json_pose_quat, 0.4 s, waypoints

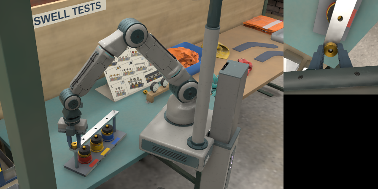R 373 408 987, 0 0 -100, -93 -36 0, 26. Base. Camera -413 1325 1967, 39 -76 -53, -88 -47 2
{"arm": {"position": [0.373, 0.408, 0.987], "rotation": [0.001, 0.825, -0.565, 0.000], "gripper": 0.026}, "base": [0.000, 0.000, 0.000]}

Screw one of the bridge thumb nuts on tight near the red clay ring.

{"arm": {"position": [0.373, 0.407, 0.987], "rotation": [0.001, 0.816, -0.578, 0.000], "gripper": 0.017}}
